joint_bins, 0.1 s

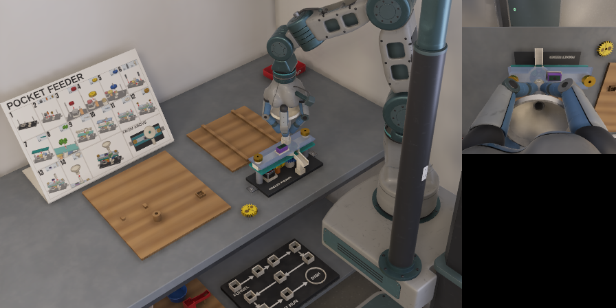R joints 48 -77 6 119 0 55 -15, 451 32 134, 0 0 -100, 71 70 0, 14, tips 0 -16 157, 16 0 157, 0 17 157, -17 0 156. Torso joints 564. Base. Camera -590 934 1148, 65 -44 -62, -61 -79 -8

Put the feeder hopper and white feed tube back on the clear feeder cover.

128 128 129 129 128 126 128 0 128 128 128 128 128 128 128 128 128 128 128 128 128 128 128 128
